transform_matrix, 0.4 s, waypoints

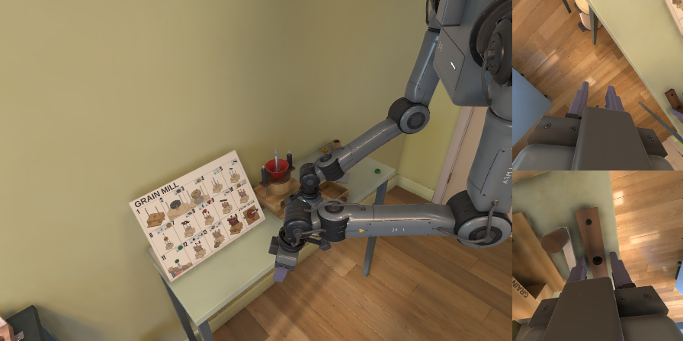R 395 -81 22, 0 0 -100, -78 63 0, 45. L 435 270 167, 26 2 -97, 6 -100 0, 34. Base. Camera 300 790 908, 25 -77 -59, -96 -25 -9
right matrix: -0.632 -0.775 0.001 0.395 -0.775 0.632 0.000 -0.081 -0.001 -0.001 -1.000 0.022; gripper: 0.045
left matrix: 0.964 0.063 0.259 0.435 0.061 -0.998 0.017 0.270 0.259 -0.001 -0.966 0.167; gripper: 0.034
base: 0.000 0.000 0.000

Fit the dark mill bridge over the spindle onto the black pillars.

right matrix: -0.632 -0.775 0.003 0.395 -0.775 0.632 0.000 -0.082 -0.002 -0.002 -1.000 0.014
left matrix: 0.964 0.063 0.259 0.435 0.061 -0.998 0.017 0.270 0.259 0.000 -0.966 0.167
